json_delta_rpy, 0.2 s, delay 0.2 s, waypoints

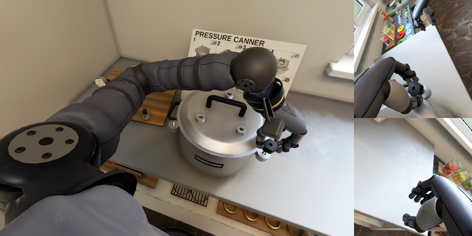R 482 -300 97, 0 0 -100, 96 27 0, 34, tips 16 22 124, 21 71 125, 4 72 125, -13 72 121, -28 74 109. L 423 21 198, 0 -1 -100, -57 82 0, 27, tips 15 -24 124, 23 -66 125, 6 -67 125, -10 -43 56, -22 -42 51. Base. Head 41 50. Camera 108 51 558, 49 43 -76, 66 -75 0

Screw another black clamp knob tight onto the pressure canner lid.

{"right": {"position": {"x": 0.2, "y": -0.4, "z": 0.0}, "rotation": {"roll": 0.1, "pitch": -0.2, "yaw": -0.2}, "thumb": {"thumb_x": 0.0, "thumb_y": 0.1, "thumb_z": 0.0}, "index": {"index_x": 0.2, "index_y": 0.7, "index_z": -0.4}, "little": {"little_x": 0.0, "little_y": -0.3, "little_z": -0.5}}, "left": {"position": {"x": 0.1, "y": -0.1, "z": -13.3}, "rotation": {"roll": 0.1, "pitch": 0.1, "yaw": -1.5}, "grip": 0.13, "thumb": {"thumb_x": 0.9, "thumb_y": -10.8, "thumb_z": -2.7}, "index": {"index_x": -0.7, "index_y": 5.7, "index_z": -1.3}, "middle": {"middle_x": 0.7, "middle_y": 5.6, "middle_z": -1.9}, "ring": {"ring_x": -0.1, "ring_y": -0.3, "ring_z": -0.2}, "little": {"little_x": 0.8, "little_y": 0.9, "little_z": 0.8}}, "base": {"forward": -0.1, "left": 0.0, "turn_left": 0.0}}
